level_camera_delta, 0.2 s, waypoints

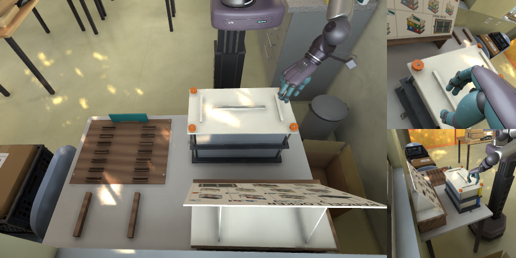R 319 623 570, 0 100 1, -88 1 -47, 36, tips 15 21 124, 24 72 126, 6 72 125, -10 40 66, -22 39 59. Base. Camera 917, -5 82 57, 100 6 0

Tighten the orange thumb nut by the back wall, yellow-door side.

R498499472499448500501t500500500i500500500m499500500r500500500l500500499 B500500500
